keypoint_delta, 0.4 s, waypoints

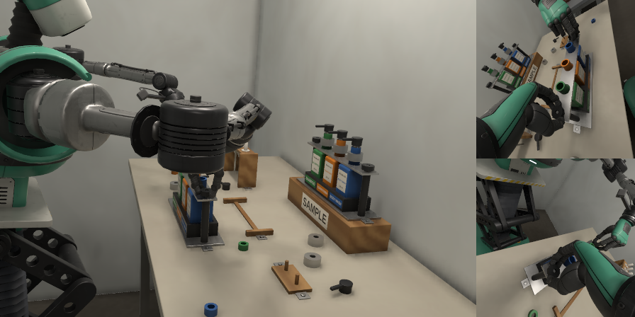R -50 358 1004, 1 100 -1, -78 1 62, 21, tips 15 28 124, 24 63 125, 6 66 125, -10 40 58, -21 40 53. L -127 357 1268, -1 100 1, -79 -2 61, 22, tips 16 -28 124, 24 -65 125, 6 -65 125, -10 -40 61, -21 -40 55. Base. Camera 1293, 2 27 96, 100 -6 0

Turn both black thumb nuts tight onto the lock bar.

R501499499469501501528501502t501512496i498495498m500493498r499501498l500501499 L500500501530501499470500498t501489497i499508498m500508497r500498496l500499497 B500500500
